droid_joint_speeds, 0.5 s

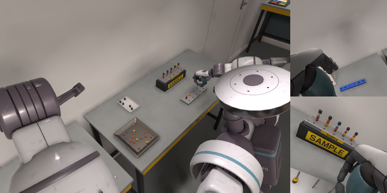R joints 104 113 -104 126 41 -41 59, 448 -625 73, 8 -3 -100, 93 -37 9, 0, tips 24 44 133, 27 70 136, 9 55 85. L joints 36 114 28 98 111 -89 18, 502 516 675, 0 0 -100, -100 0 0, 119, tips 21 14 152, 30 -130 154, 6 -130 154. Torso joints 480. Base. Camera 99 610 1130, 41 -59 -70, -83 -56 -2

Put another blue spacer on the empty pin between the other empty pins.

[0.00, -0.04, -0.09, -0.03, -0.12, 0.05, 0.10, 1.00, 0.000, 0.000, 0.000, 0.000, 0.000, 0.000, 0.000, 0.000, 0.000, 0.00, 0.00, 0.00, 0.00, 0.00, 0.00, 0.00, 0.00, 0.000, 0.000, 0.000, 0.000, 0.000, 0.000, 0.000, 0.000, 0.000, 0.000, 0.000, 0.000, 0.000]
